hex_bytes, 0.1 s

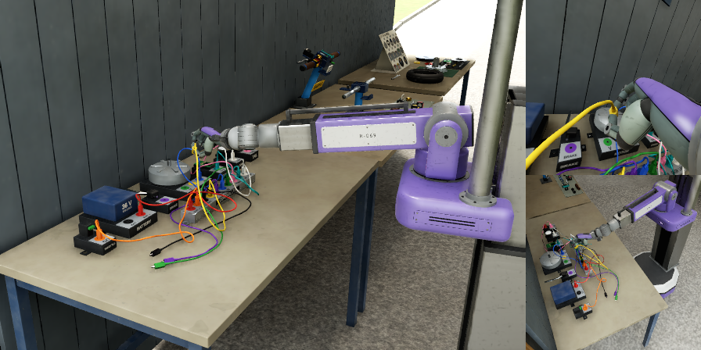R -217 600 1728, -64 75 17, -38 -51 77, 0, tips 17 36 105, 20 59 104, 7 33 70, -8 29 64, -17 30 57. Base. Camera 805, 0 37 93, 100 -1 0

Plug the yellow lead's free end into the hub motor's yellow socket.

75D8D484A7CC7ED9E3FE8800800800800800800800800800800800800800800800800800800
